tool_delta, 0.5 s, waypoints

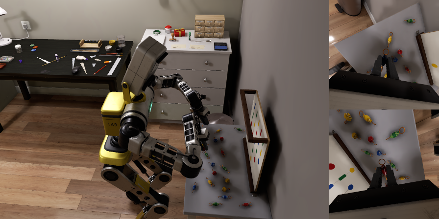R 182 1099 1095, 40 91 -4, -87 40 30, 14. L 217 1110 1322, 42 91 0, 62 -29 -73, 14. Base. Camera 1205, -2 61 80, 100 3 0

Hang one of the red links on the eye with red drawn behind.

R508430462539483551495 L516547467477510438495 B500500500
